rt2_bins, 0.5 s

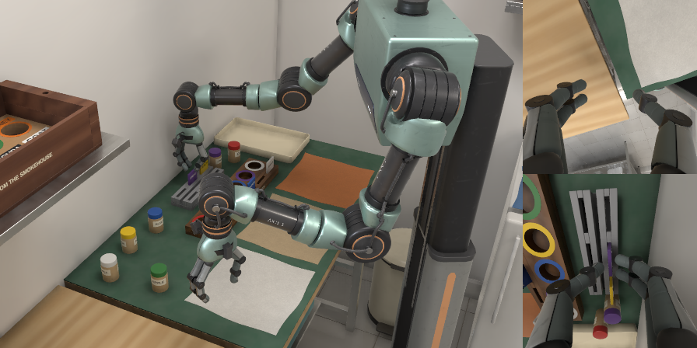R 547 -410 88, -1 0 -100, 89 -45 -1, 15, tips 0 -17 145, 12 16 146, -12 16 146. L 450 225 178, 0 0 -100, -80 -61 0, 66, tips 0 42 146, 12 -41 146, -12 -41 146. Base. Camera 410 1232 1106, -4 -84 -54, -100 4 2

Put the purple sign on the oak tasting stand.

0 128 128 115 128 128 128 224 128 128 128 128 128 128 128 128 128 128 128 128 128 128 128 121 128 128 128 128 128 128 128 128 128 128 128 128
